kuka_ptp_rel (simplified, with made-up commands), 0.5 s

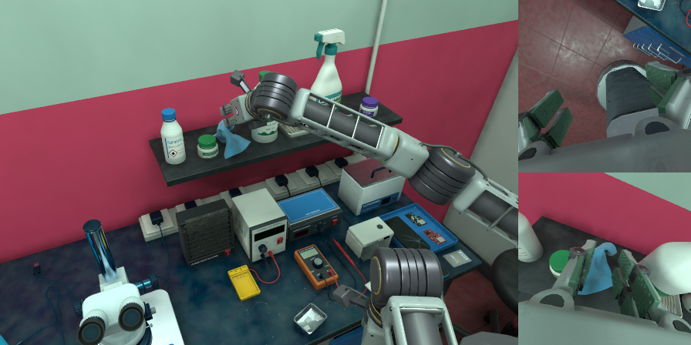R joints 110 13 -77 32 -141 84 -128, 865 -333 397, 61 -54 -58, -65 -76 1, 37. L joints 121 39 -91 109 -61 99 -108, 446 85 233, 0 0 -100, 0 -100 0, 112. Torso joints 125. Camera 520 442 882, 27 -74 -62, -94 -34 1

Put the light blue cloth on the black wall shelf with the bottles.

R: PTP_REL {A1 5.05, A2 -1.08, A3 0.39, A4 2.96, A5 1.45, A6 6.79, A7 -0.14}
R: GRIP(69.7)
L: PTP_REL {A1 -0.03, A2 -0.05, A3 -0.02, A4 -0.08, A5 -0.02, A6 0.00, A7 -0.04}
